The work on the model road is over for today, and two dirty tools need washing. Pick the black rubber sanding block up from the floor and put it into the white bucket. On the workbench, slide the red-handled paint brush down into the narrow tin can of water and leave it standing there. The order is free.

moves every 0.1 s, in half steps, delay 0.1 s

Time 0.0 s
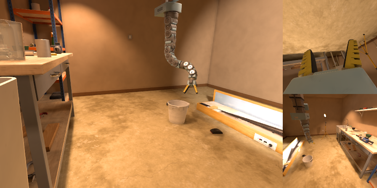C516 R626606617478580444585488449092e605542697

hold
R497496493500502500500
R493490484498506498500
R485480464497514495500
R476470448495524493500
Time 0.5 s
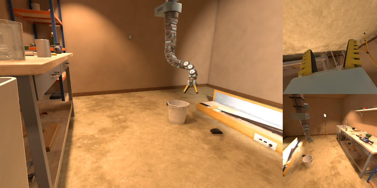C516 R625605614477580444583486446092e606541696

R469460431492530488500
R464454426492532488500
R458452424492534488500
R455452428492534488500
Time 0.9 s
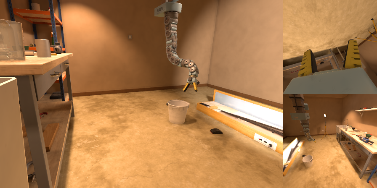C516 R617596599471579446567476429092e608537685

R450448431492534488500
R446446432490534488500
R441448435490534488500
R439444437490534488500
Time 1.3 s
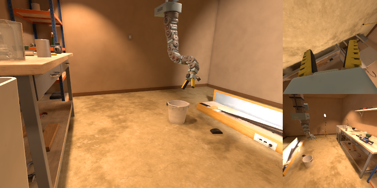C516 R604583581464579450540464416092e607528667

R436444442490534488500
R433444446490534488500
R430444452492534488500
R427444455492532488500
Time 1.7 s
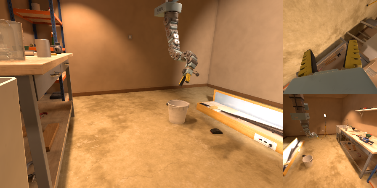C516 R589571569459579455513456411092e603519654

R427440457490532488500
R424440461490534488500
R421440464488534487500
R419438468488534487500
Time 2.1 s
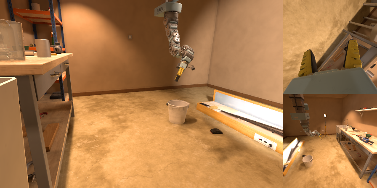C516 R572557560456580459486448416092e595509643

R417442475490534488500
R419440476490532488500
R418440482490532488500
R414442489490534488500
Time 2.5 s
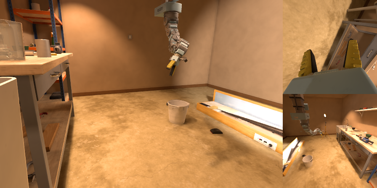C516 R556546555454581463463445425092e589500637

R414438489489534486500
R416438492489532486500
R415440497488532487500
R416438500488532487500
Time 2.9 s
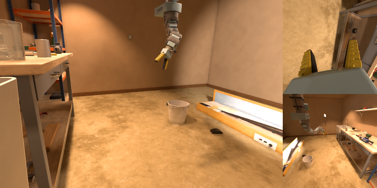C516 R537532553454583468440445443092e577489630

R415442508491532486500
R414442512489532486500
R418440514488532487500
R419442517489532486500
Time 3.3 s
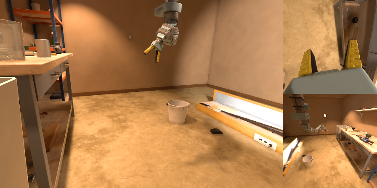C516 R516517555456585472420448468092e563474626

R417438518487532485500e440446496
R418438523486532487500e443448499
R421444527489532486500e444444503
R423440530489532486500
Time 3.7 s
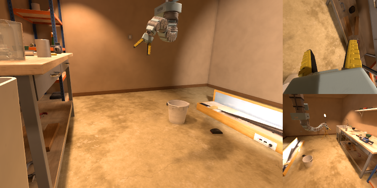C516 R500506559458587474411455491092e553466626

R424442534487530485500
R428446537487530483500
R425442540487532485500
R431440541487530485500
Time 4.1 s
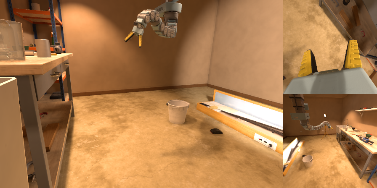C516 R482492566463589474407466517092e540452627

R431444548487530483500
R431442548485530485500
R435442550485530485500
R439446553487530483500
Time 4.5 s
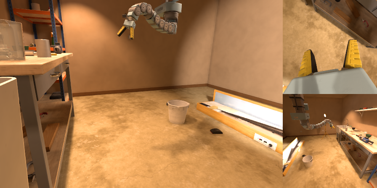C516 R467479577467590472411481542092e529438632

R443446552487528485500
R446450548487526485500e455446534
R460460539488520487500
R473472525493512493500
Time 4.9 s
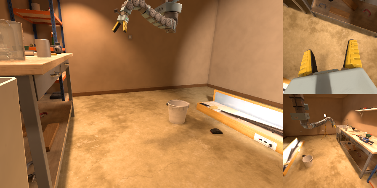C516 R454468589472591468422498562092e518423641

R487486514497506495500e480500510
Re489512504
hold
R500502498500500500500
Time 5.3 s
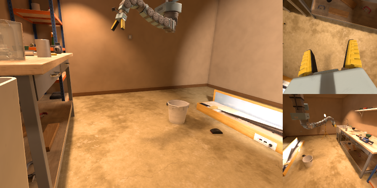C516 R452466590473591467423500564092e515422642

hold
hold
hold
B500495498
B500487495
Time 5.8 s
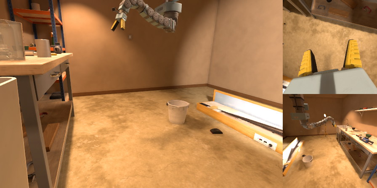C516 R452466590473591468423500564092e515422642

B500479491
B500472488
B500464485
B501457483
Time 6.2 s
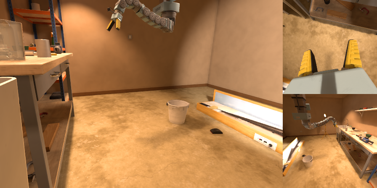C516 R440466591472591468425500566092e504423641

R498500500 B502451480
B503445478
B504441476
B505437474
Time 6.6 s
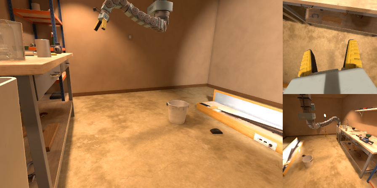C516 R405466591470591470430500571092e468423637

B507434473
B509433472
B510432472
B511433472
